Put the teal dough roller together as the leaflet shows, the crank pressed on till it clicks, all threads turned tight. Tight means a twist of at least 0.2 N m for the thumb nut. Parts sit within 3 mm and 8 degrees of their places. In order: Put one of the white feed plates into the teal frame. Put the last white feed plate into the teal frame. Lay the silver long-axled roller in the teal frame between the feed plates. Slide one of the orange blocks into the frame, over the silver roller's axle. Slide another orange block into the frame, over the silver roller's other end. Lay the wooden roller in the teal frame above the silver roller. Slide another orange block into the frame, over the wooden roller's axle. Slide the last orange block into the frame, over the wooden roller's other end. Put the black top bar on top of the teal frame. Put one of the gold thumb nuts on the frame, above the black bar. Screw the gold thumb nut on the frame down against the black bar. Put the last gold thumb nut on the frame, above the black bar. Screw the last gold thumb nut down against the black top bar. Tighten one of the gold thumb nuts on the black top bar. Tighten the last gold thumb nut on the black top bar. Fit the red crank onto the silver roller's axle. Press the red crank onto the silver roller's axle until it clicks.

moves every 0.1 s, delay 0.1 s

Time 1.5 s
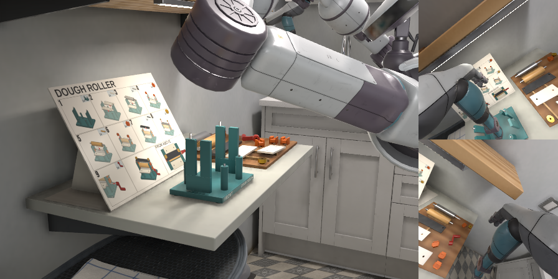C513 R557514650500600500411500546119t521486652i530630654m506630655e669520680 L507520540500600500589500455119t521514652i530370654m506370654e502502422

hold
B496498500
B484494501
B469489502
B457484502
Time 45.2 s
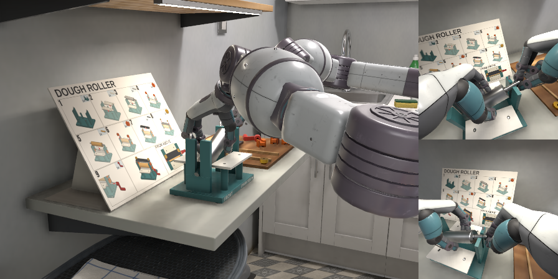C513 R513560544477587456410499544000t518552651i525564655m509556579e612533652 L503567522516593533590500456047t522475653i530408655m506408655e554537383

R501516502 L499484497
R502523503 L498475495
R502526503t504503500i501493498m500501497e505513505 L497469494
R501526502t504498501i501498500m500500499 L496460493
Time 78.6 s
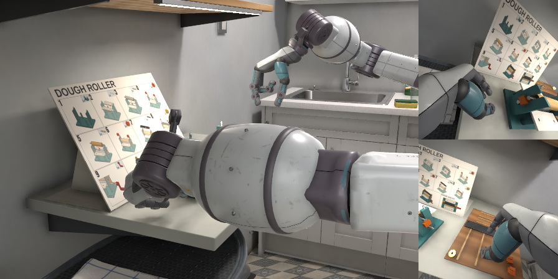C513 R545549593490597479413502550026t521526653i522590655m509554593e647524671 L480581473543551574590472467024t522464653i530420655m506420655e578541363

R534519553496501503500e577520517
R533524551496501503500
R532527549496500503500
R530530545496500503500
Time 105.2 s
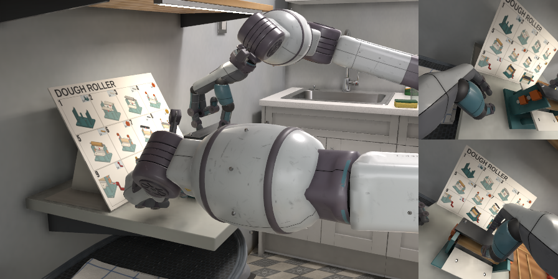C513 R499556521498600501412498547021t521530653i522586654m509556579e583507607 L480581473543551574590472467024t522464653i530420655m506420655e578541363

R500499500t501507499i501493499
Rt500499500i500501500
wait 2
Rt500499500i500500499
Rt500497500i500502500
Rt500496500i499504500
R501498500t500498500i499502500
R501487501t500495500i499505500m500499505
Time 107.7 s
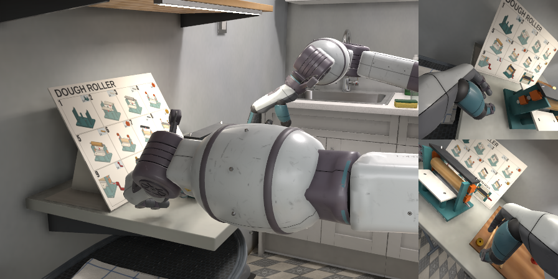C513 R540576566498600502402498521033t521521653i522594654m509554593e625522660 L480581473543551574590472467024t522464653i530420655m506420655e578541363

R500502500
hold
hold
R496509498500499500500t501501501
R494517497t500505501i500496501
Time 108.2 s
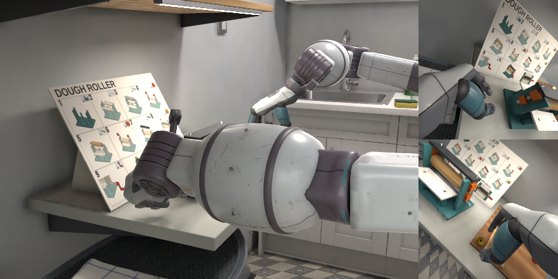C513 R540577566498600502402498521033t521521653i522594654m509554593e625524660 L480581473543551574590472467024t522464653i530420655m506420655e578541363

R495519498t501508500i501493500
R498514499500500501500t500511500i501490501
R500511500t500511500i501489500
R500508500t500510500i501489500e500502500
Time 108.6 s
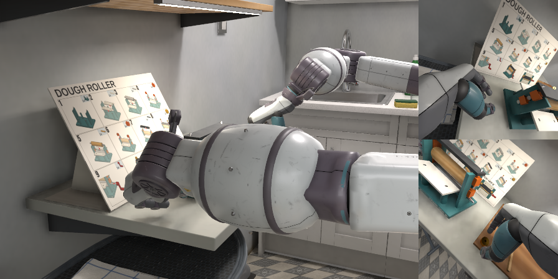C513 R538584565498600502402498521023t522528653i522588655m509554593e623528660 L479581473543551574590472467024t522464653i530420655m506420655e577541363

R500504500t500510500i501494500
R500501500t500503500i501495500
Ri500497499
Rt500505498i501491498m500500498
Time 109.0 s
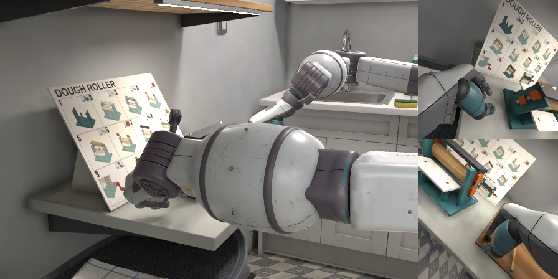C513 R538586565497600502402497521010t522537654i523580655m509554593e623529660 L480581473543551574590472467024t522464653i530420655m506420655e577541363

Rt501511496i502487496m500499496
Rt501513496i502487496
R500498500t501514496i502486496m500500496
R500488499m500500496
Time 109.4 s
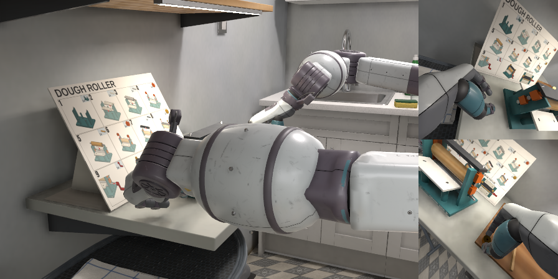C513 R538586565497600502402497521008t522537653i524577655m509554590e623529660 L480581473543551574590472467024t522464653i530420655m506420655e577541363

R498475498m500500496
R492463491m500500496e492479492
R485456483500499500500e484473485
R477454474m500500496e475471476
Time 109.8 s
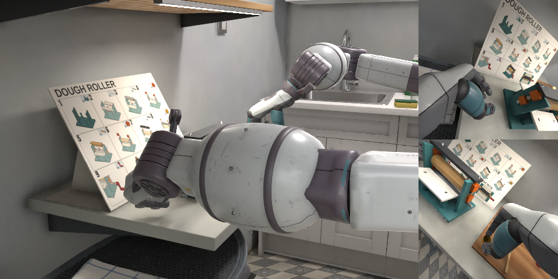C513 R536576564497600501402497521008t522537653i524577655m509554585e621524658 L480581473543551574590472467024t522464653i530420655m506420655e577541363

R472456468500498499500e470472470
R468456465m500500496
R468459464500498500500
R468461462m500501498e470479462
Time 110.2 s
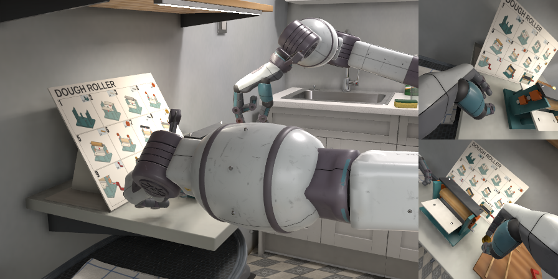C513 R525557551498600501402498518008t522537653i524577655m509554581e609512646 L480581473544551574590472467024t522464653i530420655m506420655e577541363

R467464460500499501500e471477458
R466470457500498501500e471481455
R465476454500498501500e471485452
R463487452500498501500e471492450
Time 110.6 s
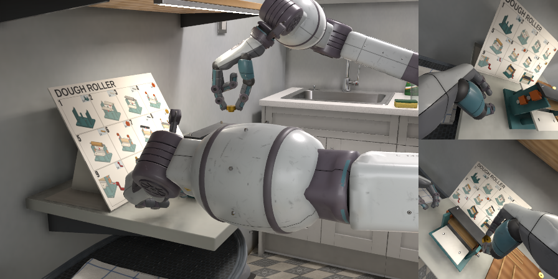C513 R510541533498600501401498516008t522537653i524577655m509555579e596502627 L480581473543551574590472467024t522464653i530420655m506420655e577541363

R461495451e472498449
R462506455500499502500e474504451
R467512460500498502500e479507458
R478518474e486510474
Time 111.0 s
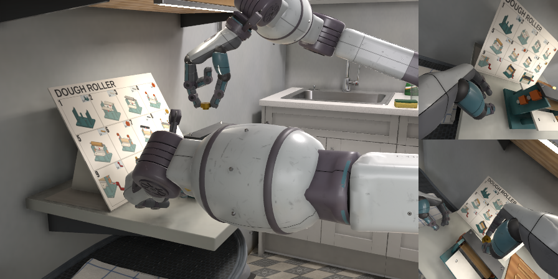C513 R492539510499600502401498513008t522538653i524577655m509555579e582502600 L480581473544551574590472467024t522464653i530420655m506420655e577542363

R488520487e491511487
R495518496e496510498
R498513500
R500507501
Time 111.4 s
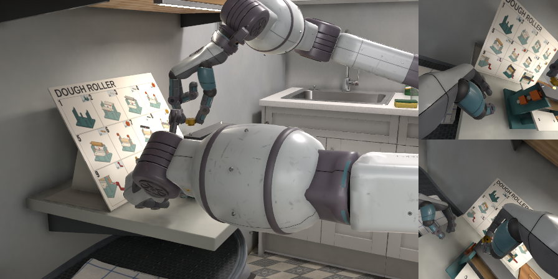C513 R488546504498600502401498512008t522538653i524577655m509555579e579505596 L480581473543551574590472467024t522464653i530420655m506420655e578541363

hold
hold
hold
R500501501
R500502502500500502500
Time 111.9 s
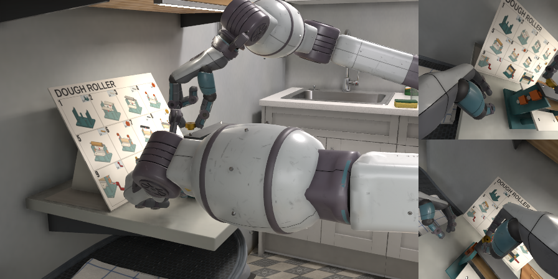C513 R487547504497600501401497512008t522538653i524577655m509555579e579506597 L480581473543551574590472467024t522464653i530420655m506420655e578541363

R500504502
R500504501
R500504500
R500504499
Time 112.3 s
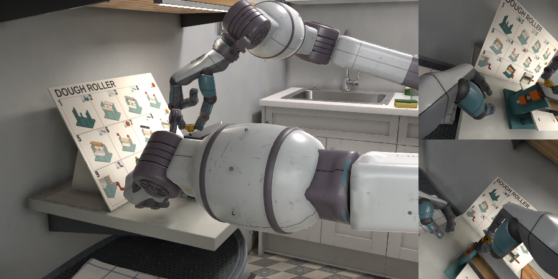C513 R487549505495600501401495512008t522538653i524577655m509555579e579507598 L480581473543551574590472467024t522464653i530420655m506420655e578541363

R500503500
R500503500
hold
R500502500
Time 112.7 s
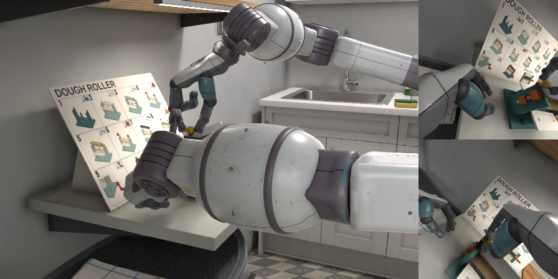C513 R487550505495600501401495512008t522538653i524577655m509555579e579507598 L480581473543551574590472467024t522464653i530420655m506420655e578541363

R500500500
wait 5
Rt501507498i501493498
R500499500t501500500i500499500
Rt500499500i500501500
hold
Rt500499500i500501500
hold
Rt499495500i499505500m500500501
Rt500494500i499508499m500499507
Rt500495500i499506500m500498509
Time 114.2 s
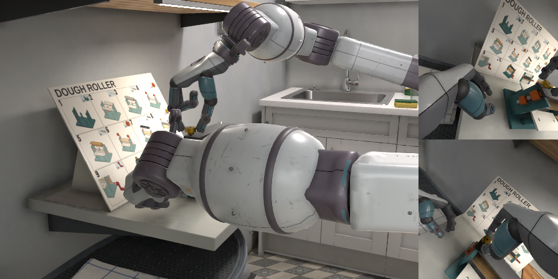C513 R487550505495600501401495512017t521532653i523583655m509555581e579507598 L480581473543551574590472467024t522464653i530420655m506420655e578541363

Rt500498500m500499509
R501500500m500501507
R506501500499500499500
R512502501m500500503
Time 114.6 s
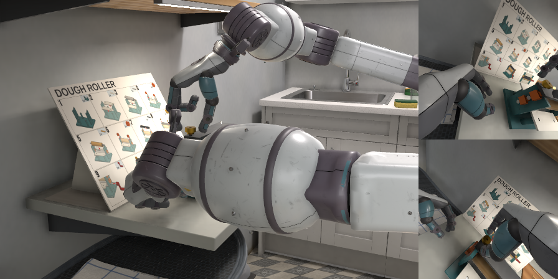C513 R488550505496600501401495512020t522530653i522587655m509554590e579507598 L480581473543551574590472467024t522464653i530420655m506420655e578541363

R514501507500500499500m500500502
R514500513
R514501512i501494499
R514501507i501493499
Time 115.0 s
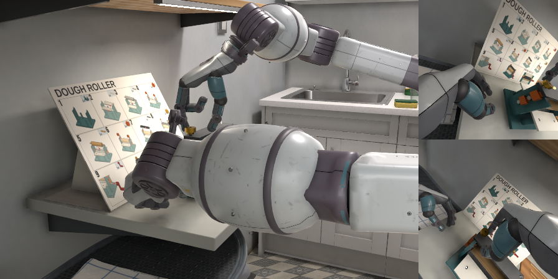C513 R493550508496600501401496512023t522530653i522591655m509554593e581508603 L479581473543551574590472467024t522464653i530420655m506420655e577541363

R513500499i501495499
R511500491500500499500i500499500e500494496
R506500485i500501500
R501500483
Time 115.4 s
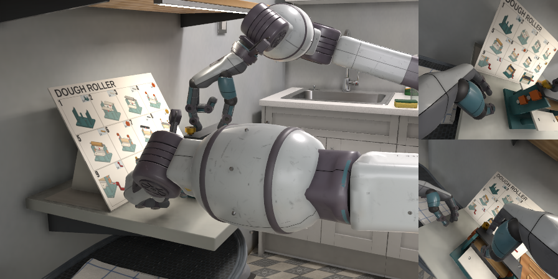C513 R499550507497600501401497513019t522530653i523584654m509554593e582507606 L480581473543551574590472467024t522464653i530420655m506420655e578541363

R496500481i500503500
R490501482i499505501
R485502485500500500500i499506501
R482502492i499507501
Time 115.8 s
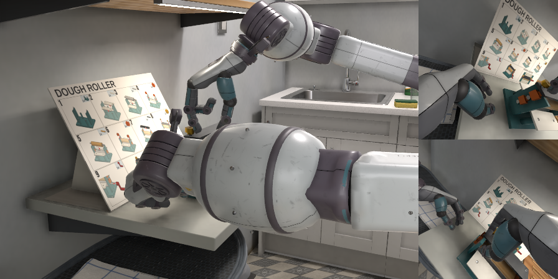C513 R496550499497600501401497513019t522530653i523584654m509554593e579507597 L480581473543551574590472467024t522464653i530420655m506420655e578541363

R483501502
R488500510i500499500e501500503
R496499515
R503499518
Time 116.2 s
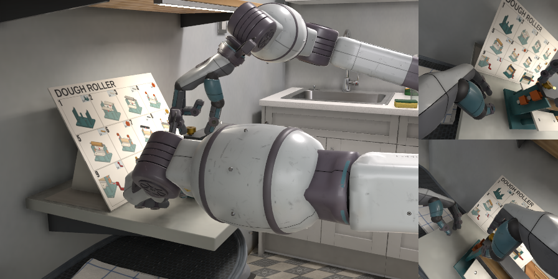C513 R491551501497600501401497513021t522530653i522588655m509554593e578507596 L479581473543551574590472467024t522464653i530420655m506420655e577541363

R507500519
R510500519i500493499
R513500514i501491499
R515500506i501491499
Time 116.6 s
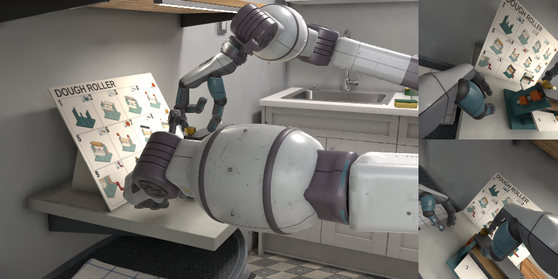C513 R493551509497600501401497513022t522530653i522589655m509554593e581508603 L479581473544551574590472467024t522464653i530420655m506420655e577541363

R513500498i500497499e503496504
R510500491i500501500e500494496
R506500486e497497491
R502500483e495497486
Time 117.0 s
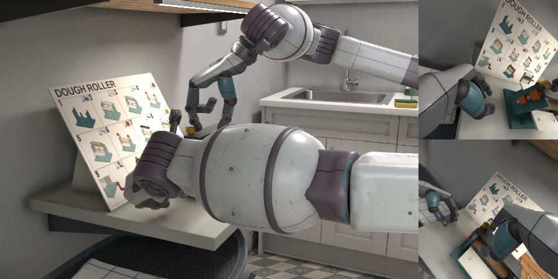C513 R499550507497600501401497513019t522530653i523584654m509554593e582507606 L480581473543551574590472467024t522464653i530420655m506420655e578541363

R496500481i500503501
R490501481i499505501
R485502485i499506501
R482502492i499507501
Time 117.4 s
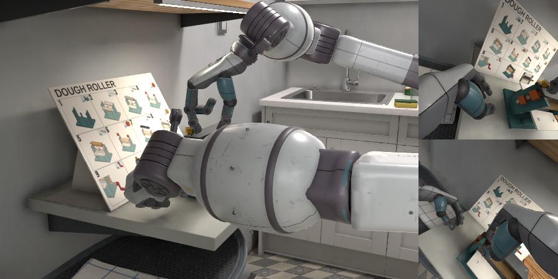C513 R497550499497600501401497513018t522530653i523583654m509554593e580506599 L480581473543551574590472467024t522464653i530420655m506420655e578541363

R483501502
R488499510i500500499
R497499515i500498499e504499511
R503500518i500498500e507497517
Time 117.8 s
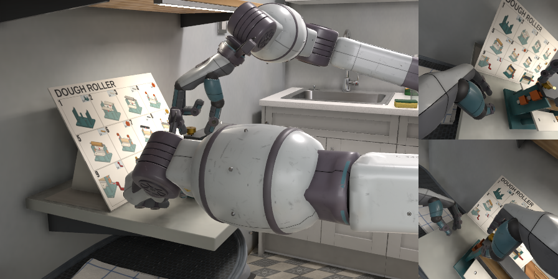C513 R491550501497600501401497513021t522530653i522588655m509554593e578508596 L480581473543551574590472467024t522464653i530420655m506420655e577542363

R507500519
R510500518i500493499
R512500514i501490499
R513499507i501491499
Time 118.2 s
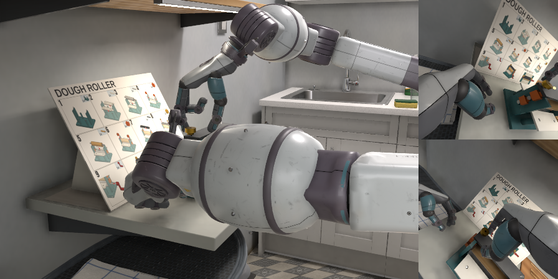C513 R493551509497600501401497513022t522530653i522589655m509554593e581507603 L479581473543551574590472467024t522464653i530420655m506420655e577541363

R508499503i500496500
R503500500i500501500
Ri500503500
hold
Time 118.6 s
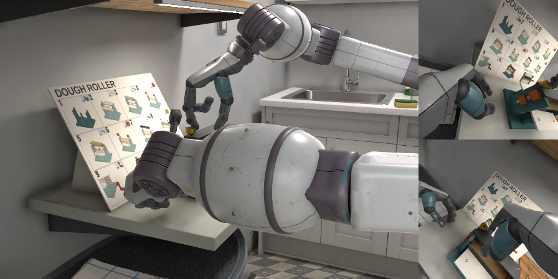C513 R496550510497600501401497513019t522530653i523584655m509554593e582507606 L480581473543551574590472467024t522464653i530420655m506420655e578541363

R501500500
R505500495
R509500490501500500500
R507500485
